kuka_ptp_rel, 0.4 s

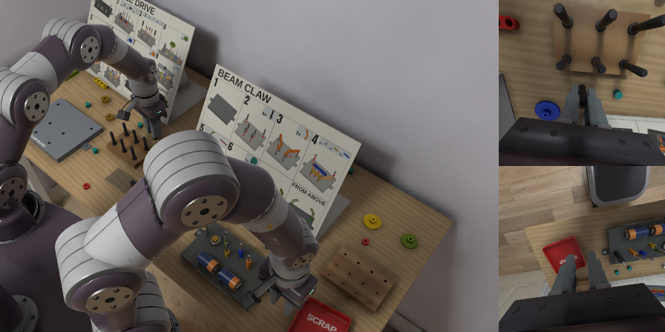R joints 28 -1 39 118 0 25 -28, 295 -312 157, -1 0 -100, 1 100 0, 23. L joints 15 51 24 70 0 35 -21, 515 311 32, 0 0 -100, 10 99 0, 15. Torso joints 646. Base. Camera -36 -496 1029, 49 40 -78, 64 -77 0

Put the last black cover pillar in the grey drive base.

R: PTP_REL {A1 0.06, A2 -0.02, A3 0.02, A4 0.03, A5 0.03, A6 -0.04, A7 -0.09}
L: PTP_REL {A1 0.03, A2 -1.56, A3 -0.29, A4 0.77, A5 0.06, A6 1.17, A7 -0.07}
L: GRIP(0.4)
